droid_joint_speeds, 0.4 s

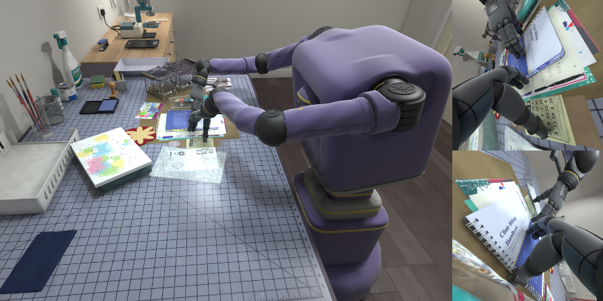R joints 60 42 -42 78 96 -63 -86, 632 -249 19, 41 15 -90, -4 99 15, 83, tips 16 -12 104, 26 92 107, 7 92 107. L joints 93 3 -94 74 55 -54 13, 613 -71 23, 26 22 -94, -48 87 7, 83, tips 17 11 104, 26 -92 107, 7 -92 107. Torso joints 212. Camera 600 853 646, -8 -79 -61, -100 9 2

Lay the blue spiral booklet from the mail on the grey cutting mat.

[0.00, -0.01, -0.01, 0.01, -0.01, 0.01, 0.02, 0.08, 0.000, 0.000, 0.000, 0.000, 0.000, 0.000, 0.000, 0.000, 0.000, -0.01, -0.03, 0.00, -0.03, 0.00, 0.00, -0.01, 0.00, 0.000, 0.000, 0.000, 0.000, 0.000, 0.000, 0.000, 0.000, 0.000, 0.000]
